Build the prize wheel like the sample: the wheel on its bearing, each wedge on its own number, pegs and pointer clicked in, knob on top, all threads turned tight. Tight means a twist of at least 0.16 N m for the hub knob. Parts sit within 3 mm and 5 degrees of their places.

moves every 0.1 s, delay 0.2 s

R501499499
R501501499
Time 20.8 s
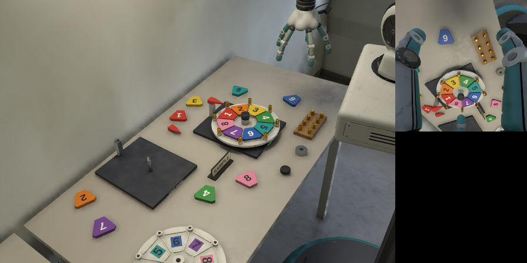C540 R576663546500600500454500411158t500410647i585472647m553573647r447573647l415472647e595521485

R500506499e500506500
R500512500e500513499
R501517500e500519499
R501521499e500521501
R501524499e499522503
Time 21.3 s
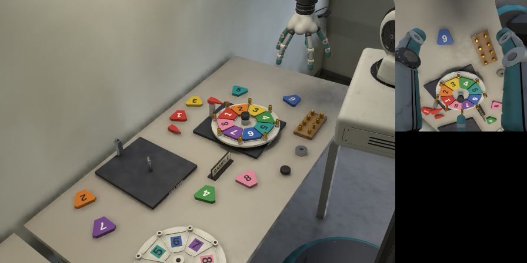C540 R576669546500600500454500411158t500410647i585472647m553573647r447573647l415472647e595527485

R500522499e499521502
R500519500e500520500
R501519499e500520500
R501519499e500520500
R501520499e500520500
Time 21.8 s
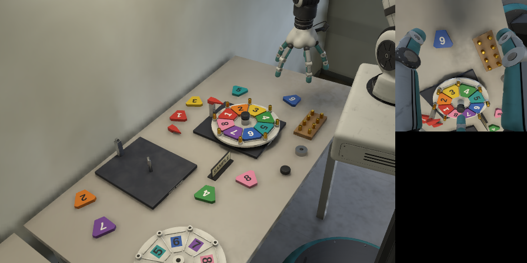C540 R576681546500600500454500411158t500410647i585472647m553573647r447573647l415472647e594538486

R500520499e500520500
R500519499e500520500
R501518499e500519499
R501518500e500520500
R501518500e500520500
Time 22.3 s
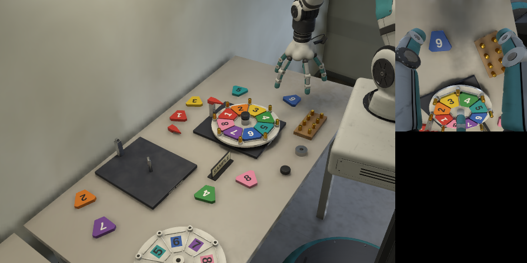C540 R576692546500600500454500411158t500410647i585472647m553573647r447573647l415472647e594549486

R500518499e500519499
R500518499e500519499
R501516499e501518498
R501510499e502514496
R501504499e501507497
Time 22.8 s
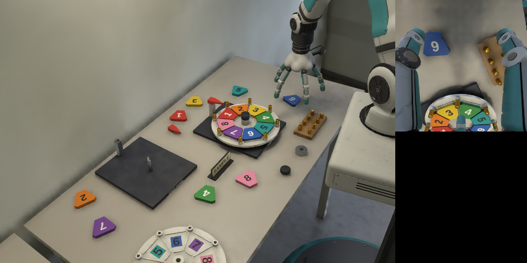C540 R576703546500600500454500411158t500410647i585472647m553573647r447573647l415472647e595560486

R500500500
hold
hold
R501500499
R501499499t500501500i499501500m499499500r501499500l501501500
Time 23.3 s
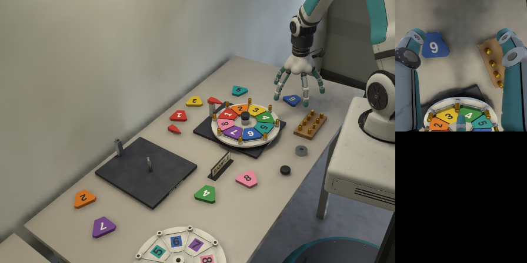C540 R576704546500600500454500411158t500410647i585472647m553573647r447573647l415472647e595562485

R502493496t500505500i495502500m497496500r503496500l505502500
R503487491t500508500i492502500m495494500r505494500l508502500
R509486475t500510500i491503500m494492500r506492500l509503500
R515489458t500510500i491503500m494492500r506492500l509503500
R518495450t500508500i490503500m494491500r506491500l510503500
R517502450t500506500i490503500m494491500r506491500l510503500
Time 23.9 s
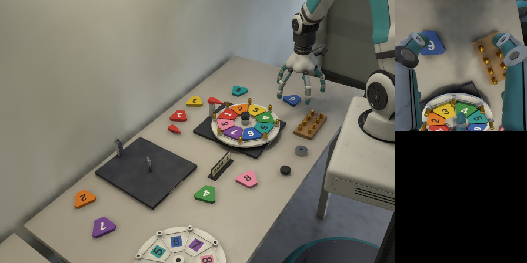C540 R578699539500600500454500411144t500420647i576475647m547565647r453565647l424475647e598556475

R512508464t500505500i490503500m494491500r506491500l510503500
R507510480t500506500i490503500m494491500r506491500l510503500
R503508492t500507500i490503500m494491500r506491500l510503500
Rt500508500i490504500m493491500r507491500l510504500
Rt500508500i489504500m493491500r507491500l511504500
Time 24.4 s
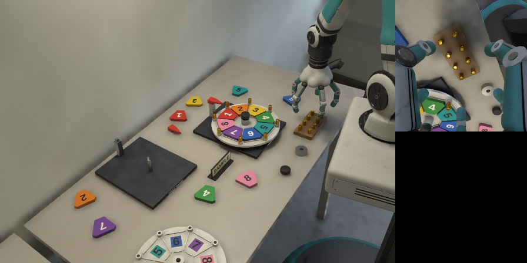C540 R584702519500600500454500411115t500431647i561480647m538552647r462552647l439480647e600553468

Rt500508500i489504500m493491500r507491500l511504500
Rt500508500i489503500m493491500r507491500l511503500
Rt500508500i489503500m493490500r507490500l511503500 B500506500
Rt500509500i489504500m493490500r507490500l511504500 B499518500
Rt500510500i488504500m493490500r507490500l512504500 B499533500
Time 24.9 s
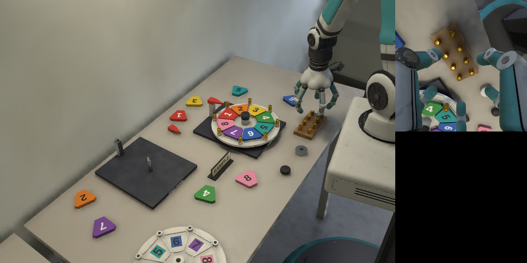C540 R584702519500600500454500411085t500443647i546485647m528538647r472538647l454485647e600553467

Rt500511500i494502500m496495500r504495500l506502500 B498544500
Rt500511499i494502499m496495499r504495499l506502499 B498550500
Rt500511499i496501499l504501499 B498549500
Rt500503499i497501499l503501499 B499542500
Rt500511496i483506493m489485493r511485493l517506493 B499529500
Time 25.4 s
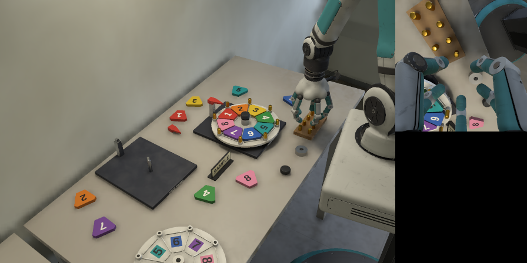C540 R575702499500600500454500411057t500459647i534489647m520528647r480528647l466489647e590553446

Rt500501500i499500500m500499500r500499500l501500500 B500514500
Rt500502501m502502501r498502501
Rt500500502m505507503r495507503
Rt500503500i495501499m498497499r502497499l505501499
Rt500517493i476508488m485480488r515480488l524508488
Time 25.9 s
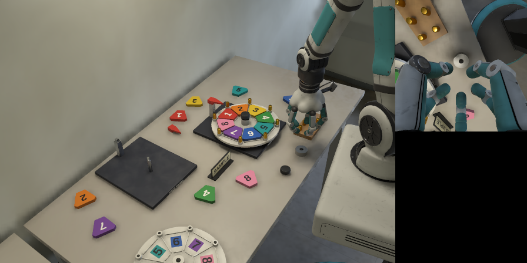C540 R570702490500600500454500411047t500465646i529491646m517524646r483524646l471491646e586553439

Rt500501501i502500501m501502501r499502501l498500501
Rt500497502
hold
hold
hold
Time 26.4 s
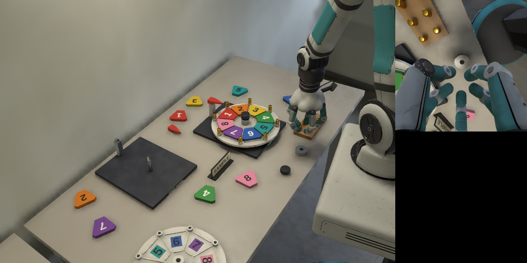C540 R570702490500600500454500411042t500469646i527491646m516523646r484523646l473491646e586553439

R501503500
R501509500
R500519500
R500527500
R500524500
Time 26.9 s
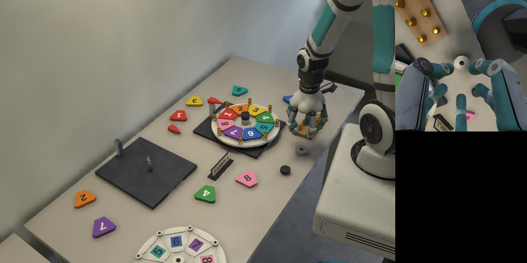C540 R571705490500600500454500411048t500468647i531490647m519526647r481526647l469490647e585555444

R501515500
R501507499
hold
hold
hold
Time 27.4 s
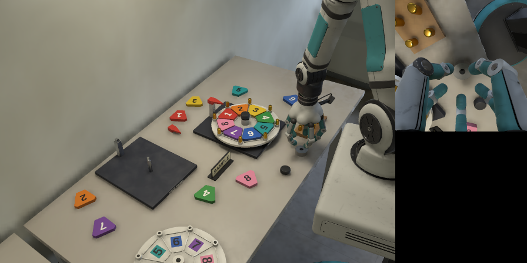C540 R571714490500600500454500411048t500468647i531490647m519526647r481526647l469490647e583559451

hold
R500504499
R500511498
R500519498
R501524499
R501521499
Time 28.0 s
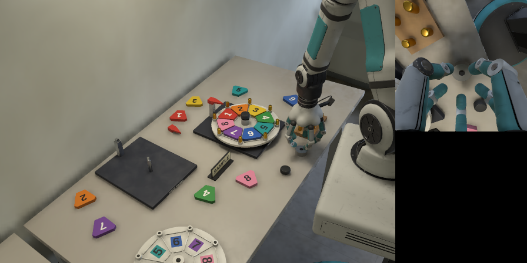C540 R570718490500600500454500411048t500468647i531490647m519526647r481526647l469490647e581561455

R500513499
R500506499
hold
hold
hold
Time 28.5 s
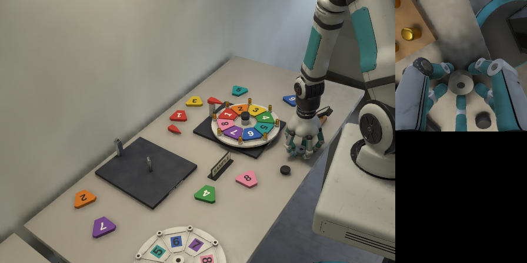C540 R570726490500600500454500411048t500468647i531490647m519526647r481526647l469490647e579566462

hold
hold
R501498500
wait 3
Rt500504500i496501500m498497500r502497500l504501500
Rt500505500i495501500m497495500r503496500l505501500
R500500499500501500500t500505500i495501500r503495500l505501500
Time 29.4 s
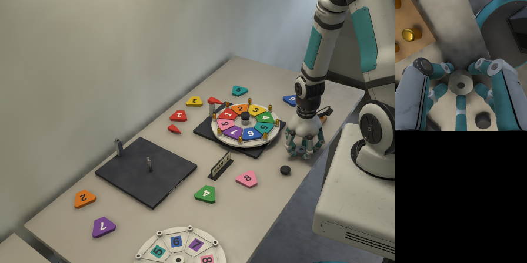C540 R571726490500600500454500411048t500468647i531490647m519526647r481526647l469490647e579566461

Rt500505500i495502500m497495500r503495500l505502500
Rt500505500i495502500m497495500r503495500l505502500
R501499500t500503500i495502500m496495500r504495500l501500500
Rt500502499i498501499m498498499r502498499l503501499
R500499500t500506497i491502496m494492495r506493496l510503496
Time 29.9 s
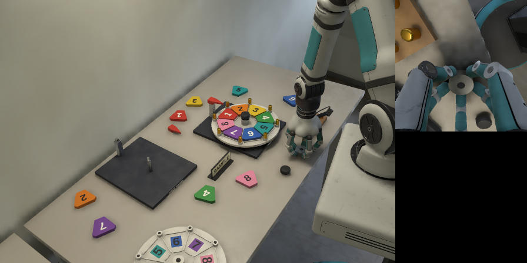C540 R571726490500600500453500412035t500475647i524492647m516521648r485520647l475492648e579566461

R500494500t500512494i485504491m490487491r510488491l517506491
R500487499500499501500t500514493i482506490m488484489r512484489l520507489
R501484499r511485490
R499482499i483505491
R491472498l518507491
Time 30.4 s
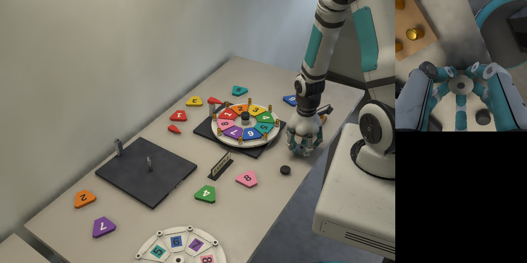C540 R570722490499600500454500411032t500476646i523493646m515519647r486519646l476492647e581563457

R480462496
R465463493
R452469491
R445478490
R442485490500500500500
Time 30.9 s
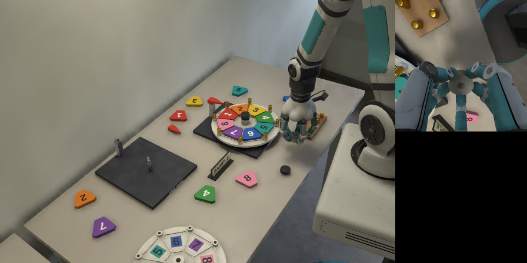C540 R559706488500600500454500411032t500476646i523493646m515519646r486519646l476492647e580555440

R440490490
R440493490
R440495490
R439495490
R440495490
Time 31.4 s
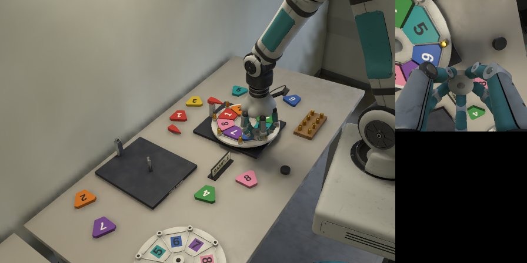C540 R526699483500600501454501411032t500476646i523493646m515519646r486519646l476492647e568557438

R440495490
R440495489
R441494489
R441494490
R441494490
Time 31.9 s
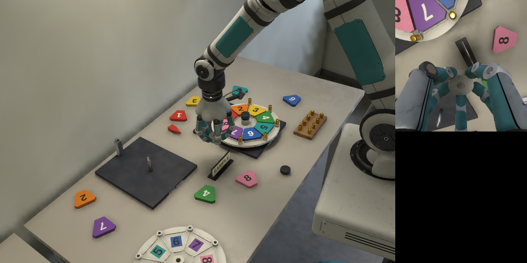C540 R492696478501600500454501411032t500476646i523493646m515519646r486519646l476492647e552564438

R441495490
R441496490i482504491m487486491r510485491l518508490
R444498490
R449500491
R464503494
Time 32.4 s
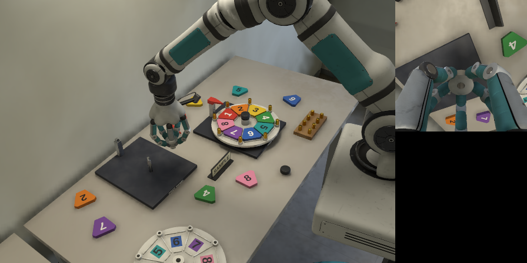C540 R458694474500600500454501411032t500476646i523493646m515519647r486519646l476492647e534578438

R480505497
R492502500
hold
hold
hold
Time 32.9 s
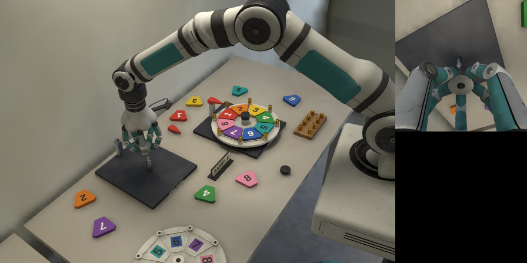C540 R443696472500600500454500411032t500476646i523493646m515519647r486519646l476492647e528586438

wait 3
R502498501
hold
R502499501
hold
hold
R502505502
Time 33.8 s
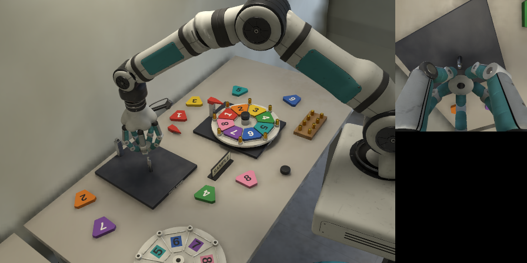C540 R444696472500600500454500411032t500476646i523493646m515519647r486519646l476492647e528586438

R503512504i483503491l517509490
R503517504
R502517502
R501515501500500500500
R501514501
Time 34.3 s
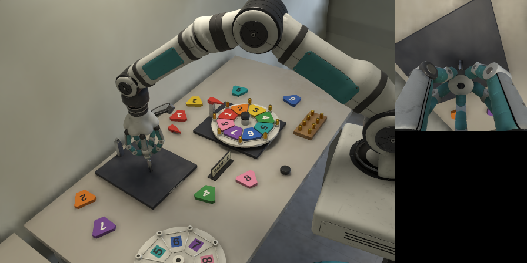C540 R444703473500600500454500411032t500476646i523493646m515519647r486519646l476492647e526589439

R502514501
R502516500
R501519500
R501524500
R502531500i482506491m487486490r510486491l517506491
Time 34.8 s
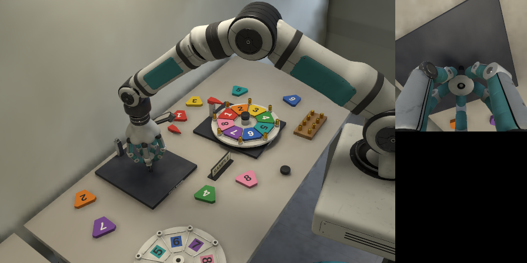C540 R444710474499600501454500411032t500476646i523492646m516519646r487519646l477492646e524593440

R502525501
R503511500
R503506500
Ri483504492m488484490r512485490l518507491
R502501501
